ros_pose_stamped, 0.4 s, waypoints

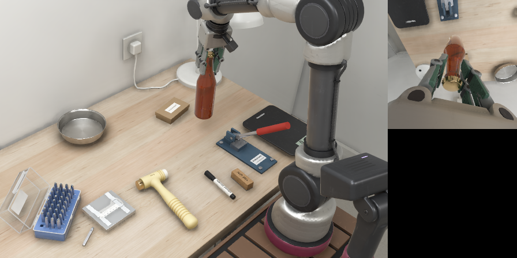R 731 -203 250, 19 -8 -98, 39 92 0, 32. Camera -124 851 1086, 50 -60 -63, -72 -69 8
pose: {position: {x: 0.7310, y: -0.2031, z: 0.2495}, orientation: {x: 0.200, y: 0.974, z: -0.022, w: 0.101}}
gripper: {position: 0.0318}

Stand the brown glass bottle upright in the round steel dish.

pose: {position: {x: 0.8257, y: -0.0826, z: 0.2557}, orientation: {x: 0.091, y: 0.991, z: -0.009, w: 0.103}}
gripper: {position: 0.0003}
